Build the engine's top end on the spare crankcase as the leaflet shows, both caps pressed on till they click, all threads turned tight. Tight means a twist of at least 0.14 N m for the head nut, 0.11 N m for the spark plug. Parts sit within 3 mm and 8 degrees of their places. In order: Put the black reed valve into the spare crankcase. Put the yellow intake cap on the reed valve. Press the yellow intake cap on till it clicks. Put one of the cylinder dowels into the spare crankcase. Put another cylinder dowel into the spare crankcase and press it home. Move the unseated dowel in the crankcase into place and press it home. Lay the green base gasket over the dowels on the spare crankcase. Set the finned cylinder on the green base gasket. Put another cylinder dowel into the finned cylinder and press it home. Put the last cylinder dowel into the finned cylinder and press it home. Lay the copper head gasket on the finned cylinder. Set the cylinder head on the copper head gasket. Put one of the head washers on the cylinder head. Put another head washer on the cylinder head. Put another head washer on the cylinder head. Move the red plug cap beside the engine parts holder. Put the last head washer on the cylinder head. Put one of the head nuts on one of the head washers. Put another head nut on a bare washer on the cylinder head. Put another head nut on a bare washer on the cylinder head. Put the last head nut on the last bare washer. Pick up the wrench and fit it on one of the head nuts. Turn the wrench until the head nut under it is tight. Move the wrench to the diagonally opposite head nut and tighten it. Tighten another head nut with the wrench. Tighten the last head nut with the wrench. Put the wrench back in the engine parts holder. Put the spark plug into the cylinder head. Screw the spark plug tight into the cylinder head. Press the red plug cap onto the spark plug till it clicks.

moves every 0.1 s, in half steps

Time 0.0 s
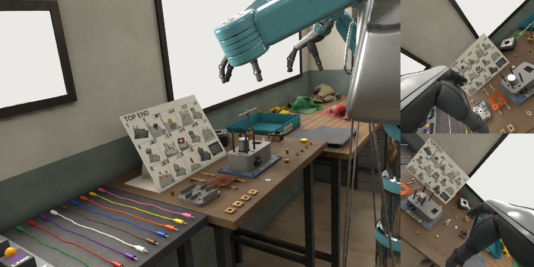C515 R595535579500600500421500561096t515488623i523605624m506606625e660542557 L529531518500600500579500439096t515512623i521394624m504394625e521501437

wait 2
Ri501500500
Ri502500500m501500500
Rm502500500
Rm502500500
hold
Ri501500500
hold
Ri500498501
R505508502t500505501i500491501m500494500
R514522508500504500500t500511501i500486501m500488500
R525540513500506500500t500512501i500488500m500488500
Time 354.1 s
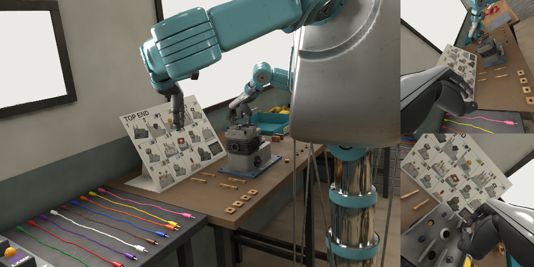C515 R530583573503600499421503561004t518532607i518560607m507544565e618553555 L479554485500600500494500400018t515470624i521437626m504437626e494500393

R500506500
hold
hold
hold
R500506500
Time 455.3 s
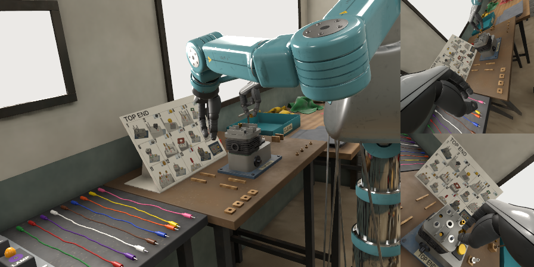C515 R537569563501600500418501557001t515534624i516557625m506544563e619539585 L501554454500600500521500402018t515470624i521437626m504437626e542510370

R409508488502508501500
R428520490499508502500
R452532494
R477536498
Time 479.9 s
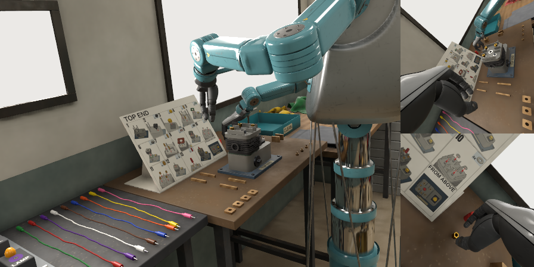C515 R524612623500600500418500557015t515526625i515568626m506544574e615546619 L502554501500600500520500402018t515470624i521437626m504437626e543509418

R498516499500502500500
R498532499500504500500
R499536497
R500530500
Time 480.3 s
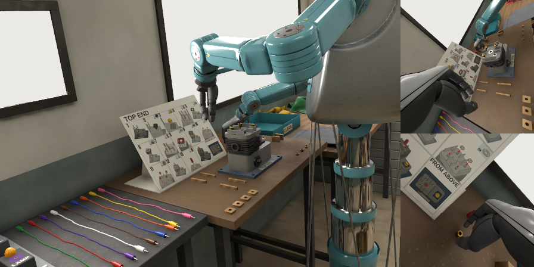C515 R524617623501600500419501559015t515526625i515568626m506544574e614547617 L502554501500600500520500402018t515470624i521437626m504437626e543509418

R500518500
hold
hold
Rt500504500i500496500
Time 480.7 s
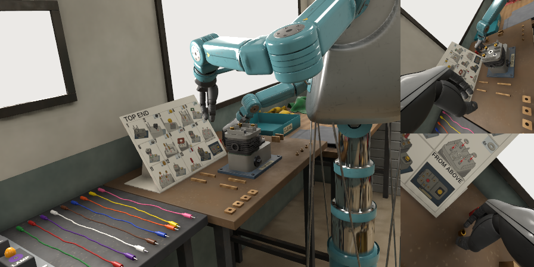C515 R524619623500600500419500558015t515526625i515568626m506544574e613547616 L502554501500600500520500402018t515470624i521437626m504437626e543509418

Rt500506500i500493500
R500500500t500506500
Rt500505500i501493500
Rt500505500i501493500
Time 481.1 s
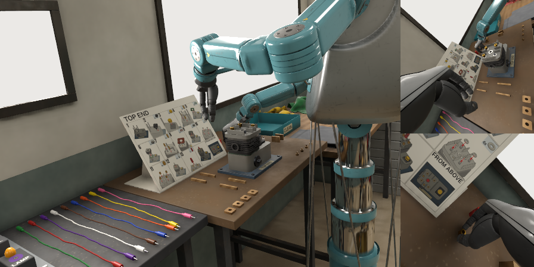C515 R524619623500600500419500558004t515532625i516560626m506544574e613547616 L502554501500600500520500402018t515470624i521437626m504437626e543509418

Rt500505500i501493500
Rt500501499i500497499
Rt501505498i501494497m500500499
Rt501509497i502491496m500500497
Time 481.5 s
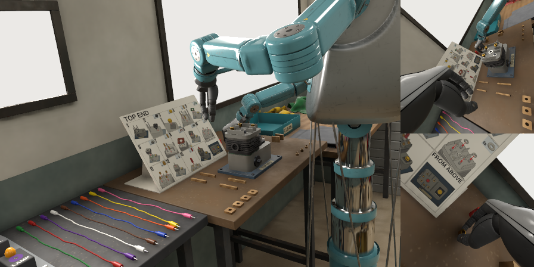C515 R524619623500600500419500558002t515533624i516557625m506544574e613547616 L502554501500600500520500402018t515470624i521437626m504437626e543509418

Rt501512496i502489496
Rt501511497m500500497
Rm500500497
Rm500500497
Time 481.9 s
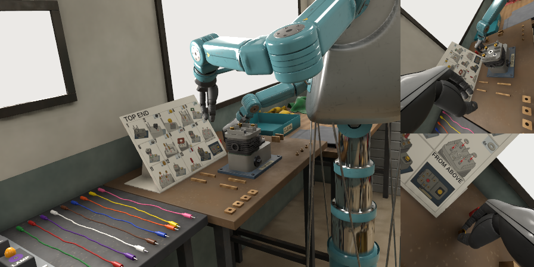C515 R524619623500600500419500558001t515534624i516557625m506544570e613547616 L502554501500600500520500402018t515470624i521437626m504437626e543509418

Rm500500497
hold
Rm500500497
R500490500
R500472500
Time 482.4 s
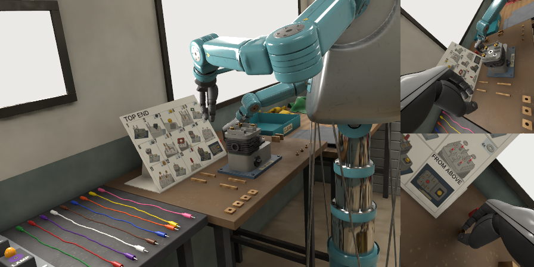C515 R524617623500600500419500558002t515534624i516557625m506544566e613547616 L502554501500600500520500402018t515470624i521437626m504437626e543509418

R500450500m500500497
R500428500
R500410500
R500400500e506482536
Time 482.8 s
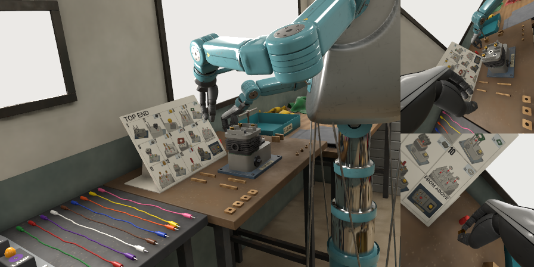C515 R524601623500600500419500559002t515534624i516557625m507544563e616545620 L502554501500600500520500402018t515470624i521437626m504437626e543509418

R499396502500502500500e500478535
R500394500
R500396496
R501404487
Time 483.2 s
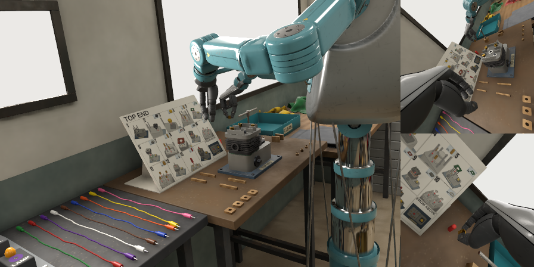C515 R524580622500600500419500559001t515534624i516557625m507544563e615541626 L502554501500600500520500402018t515470624i521437626m504437626e543509418

R501422472500498500500
R506446448500494500500
R507468424500492500500
R511486406499490497500e479512473
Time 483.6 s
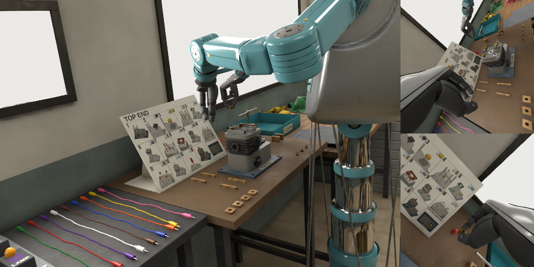C515 R525569613499600500417499556001t515534624i516557625m507544563e612541625 L502554501500600500520500402018t515470624i521437626m504437626e543510418

R510496397499490497500e479514464
R512500394500490500500e479516458
R512502394500490500500
R512502394500490500500
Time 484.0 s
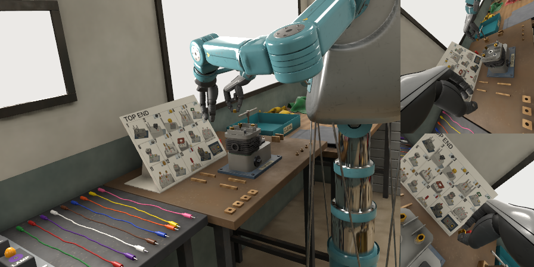C515 R528569588500600500413500549001t515534624i516557625m507544563e607544617 L502554501500600500520500402018t515470624i521437626m504437626e543509418

R512500394498490499500
R512500394498490499500
R511500396500490500500
R511500400500492500500e475506443
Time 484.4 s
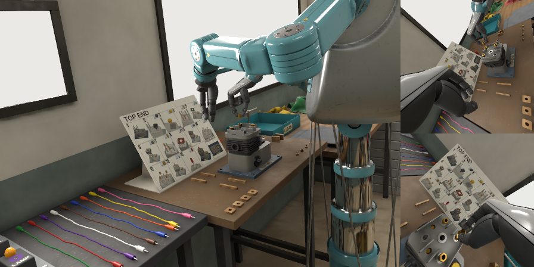C515 R530569566500600500410500543001t515534624i516557625m507544563e602547604 L502554501500600500520500402018t515470624i521437626m504437626e543509418

R510506413500492500500e481504450
R508520432500494500500e491506461
R505530454498494499500
R503534477
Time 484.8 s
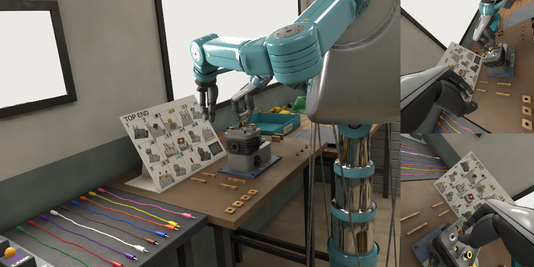C515 R531573553500600500408500539001t515534624i516557625m507544563e600548596 L502554501500600500520500402018t515470624i521437626m504437626e543510418

R501528492
R501516498500500500500
hold
hold
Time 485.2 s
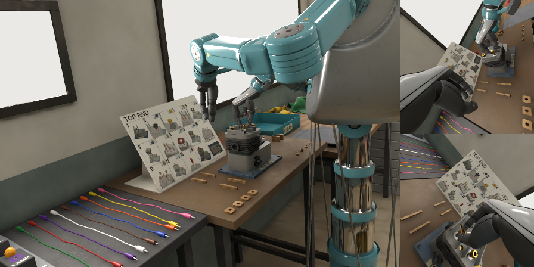C515 R532576553500600500408501539001t515534624i516557625m507544563e601549595 L502554501500600500520500402018t515470624i521437626m504437626e543510418

Rt502511497i501490497m500501499
hold
R500506500502500501500
R500512500504500502500
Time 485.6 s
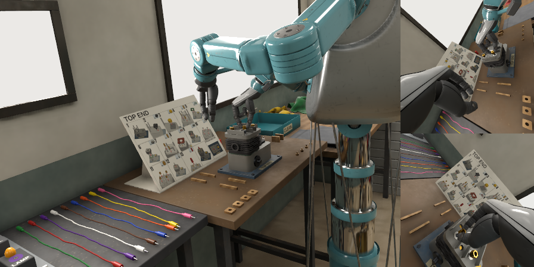C515 R532577553500600501408500539002t516535624i516558626m507545562e601549595 L502554501500600500520500402018t515470624i521437626m504437626e543510418

R500516500
R502514501
hold
hold
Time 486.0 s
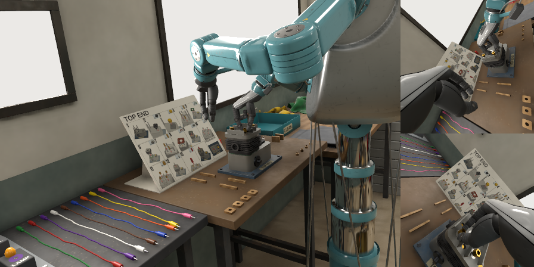C515 R532579553500600501408499539002t516534624i516557626m507545562e602550595 L502554501500600500520500402018t515470624i521437626m504437626e543510418

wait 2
Rt500505498i501495498
Rt500501500i500500501
Rt500499500i500501500
Rt500499500i500502500
Rt500498500i500502499
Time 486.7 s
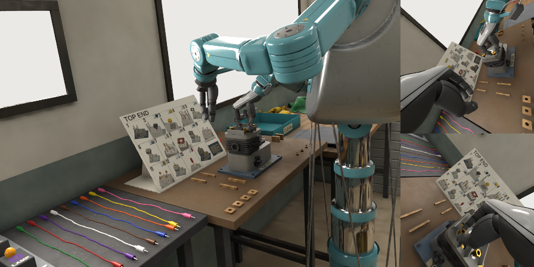C515 R532579553500600501408499539005t516532625i516559626m507545562e602550595 L502554501500600500520500402018t515470624i521437626m504437626e543510418

Rt500498500i499503500
Rt500496500i499505500m500499504
Rt499498500
Rt499500500m500499508
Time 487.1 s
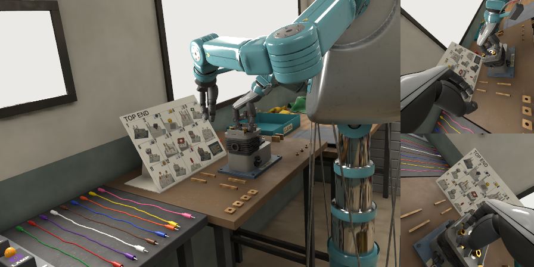C515 R532579553500600501408499539010t516529625i515563626m507544566e602550595 L502554501500600500520500402018t515470624i521437626m504437626e543510418

Rm500500504
hold
Rm500500502
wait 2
Rm500500502 Lt500501501i500497501
Lt500510502i501487502m500493501
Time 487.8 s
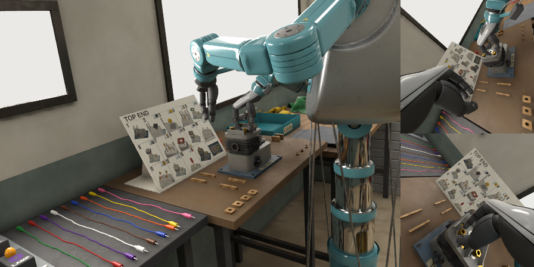C515 R532579553500600501408499539009t515530625i515564626m507543572e602550595 L502554501500600500520500402020t515471625i521435626m504436626e543510418

Rm499500502 Lt500524502i502472502m501479503
Rm499500502 Lt500535499i502468499m502466501
Lt500532497i502471496m503466498
Lm502477497
